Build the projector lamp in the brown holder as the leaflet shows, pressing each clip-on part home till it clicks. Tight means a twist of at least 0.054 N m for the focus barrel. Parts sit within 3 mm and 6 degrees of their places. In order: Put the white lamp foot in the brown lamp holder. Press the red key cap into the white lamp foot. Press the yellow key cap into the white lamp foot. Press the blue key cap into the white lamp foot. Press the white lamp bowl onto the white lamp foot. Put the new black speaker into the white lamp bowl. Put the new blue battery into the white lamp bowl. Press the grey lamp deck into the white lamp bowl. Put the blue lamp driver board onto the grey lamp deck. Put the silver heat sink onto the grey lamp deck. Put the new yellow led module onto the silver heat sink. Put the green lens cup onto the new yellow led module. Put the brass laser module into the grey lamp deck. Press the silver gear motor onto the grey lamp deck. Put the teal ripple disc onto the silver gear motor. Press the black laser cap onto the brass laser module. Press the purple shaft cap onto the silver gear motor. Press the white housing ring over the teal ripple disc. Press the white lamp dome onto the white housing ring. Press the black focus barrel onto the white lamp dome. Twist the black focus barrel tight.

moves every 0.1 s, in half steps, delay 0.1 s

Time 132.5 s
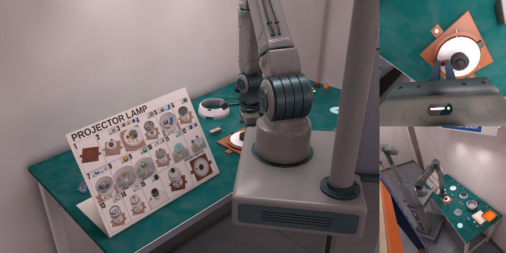C529 R543693563500600500489500599012e544546555

hold
R500508500
R500504500
R500502500
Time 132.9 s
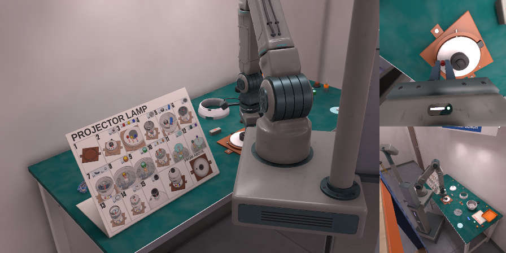C529 R543693563500600500489500599012e544546555

hold
R500500500
hold
hold
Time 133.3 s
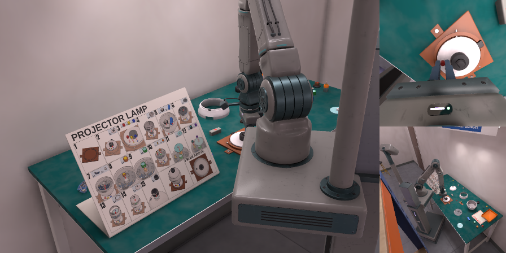C529 R543693563500600500489500599012e544546555

R500500500500500500510
R500500500500500500505
hold
hold
R500490500
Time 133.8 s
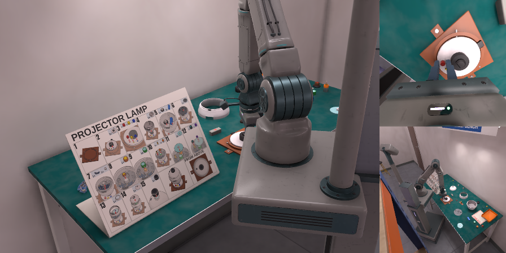C529 R543693563500600500489500599017e544546555

R500472500
R497454503
R486442508500502500500
R462446526500508500500
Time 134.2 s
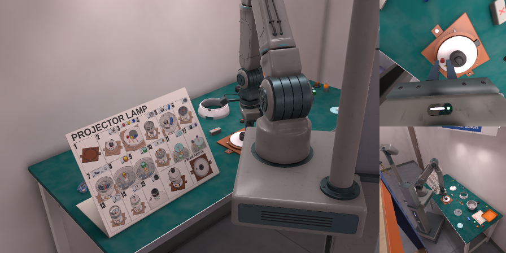C529 R543686564500600500489500599017e548539548

R428464548500516500500
R400482564500520500511
R385490569500522500500
R381490565500524500500
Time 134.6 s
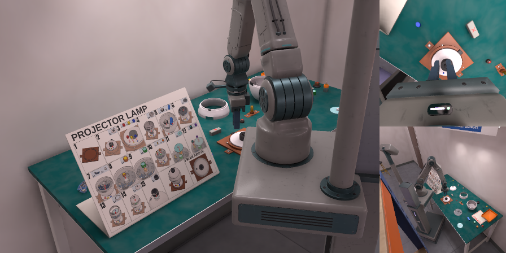C529 R527679574500600500501500600028e540539546

R378492560500524500500
R376496554500524500500
R372498547501526502500
R372498541501526502500
